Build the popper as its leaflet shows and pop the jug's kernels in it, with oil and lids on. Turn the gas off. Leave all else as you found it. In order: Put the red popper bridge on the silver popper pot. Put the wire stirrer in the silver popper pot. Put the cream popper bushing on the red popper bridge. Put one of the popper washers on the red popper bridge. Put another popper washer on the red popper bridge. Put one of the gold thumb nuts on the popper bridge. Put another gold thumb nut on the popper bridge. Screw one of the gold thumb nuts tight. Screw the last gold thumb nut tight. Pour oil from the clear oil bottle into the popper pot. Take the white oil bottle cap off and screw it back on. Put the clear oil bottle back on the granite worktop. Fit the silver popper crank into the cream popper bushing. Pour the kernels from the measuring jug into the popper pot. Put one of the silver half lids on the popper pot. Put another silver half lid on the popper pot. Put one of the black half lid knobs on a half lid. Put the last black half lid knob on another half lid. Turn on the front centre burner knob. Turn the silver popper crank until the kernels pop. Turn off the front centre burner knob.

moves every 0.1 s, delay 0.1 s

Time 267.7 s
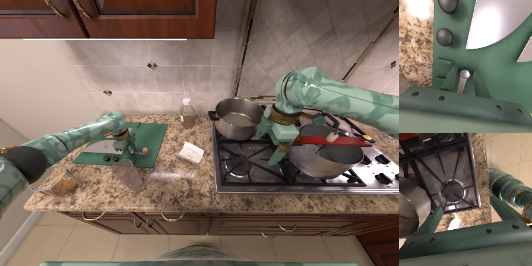C545 R553595320500600500500500400110e614547283 L406651355500600500507500600036e392572289 E500545

hold
hold
L499499500500500500464
hold
hold
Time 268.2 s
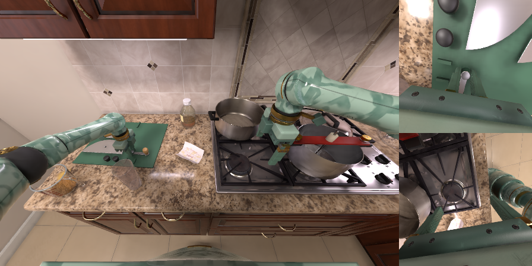C545 R553595320500600500500500400110e614547283 L405651355500600500507500600021e392572289 E500545

hold
L501498500
L501490499
L500479499e491487499
L499469499
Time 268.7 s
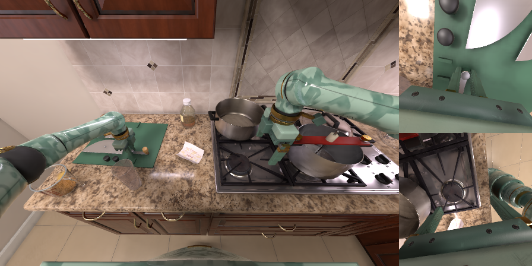C545 R553595320500600500500500400110e614547282 L406647355499600500507500600021e390569288 E500545

L500462499
L502457498
L504453496
L508453491
L514453485499499500500
